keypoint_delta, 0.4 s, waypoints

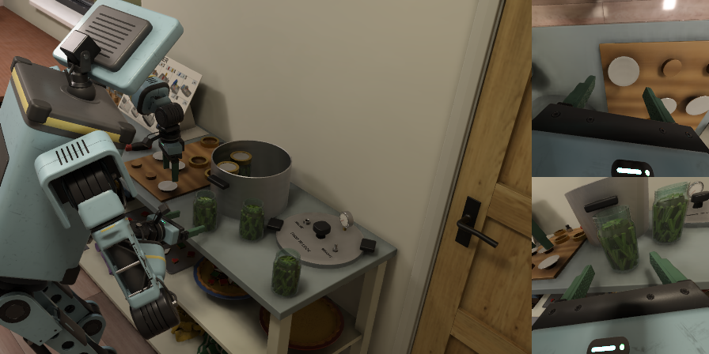R -160 1029 1506, 63 21 75, 76 2 -65, 98. L -248 1000 1755, 1 100 1, -43 0 90, 84. Base. Camera 1082, 4 49 87, 100 -7 0

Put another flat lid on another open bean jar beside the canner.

R500500500499501500499501500 L489520502499500499502500500 B500500500
